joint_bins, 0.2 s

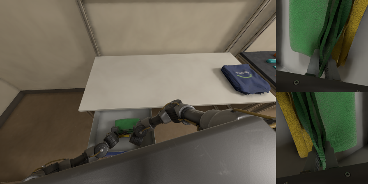R joints 38 7 -112 82 -33 -73 63, 342 -59 739, 46 -10 -88, 87 -17 47, 13. L joints 13 22 -78 87 16 -57 -36, 372 96 739, 46 -9 -88, -86 17 -47, 12. Torso joints 916. Base. Head -14 54. Camera 121 -18 1602, 56 -14 -81, -25 -97 0

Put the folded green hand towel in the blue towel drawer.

127 128 129 130 127 126 128 81 128 129 127 129 130 128 127 80 128 128 128 128 128 128
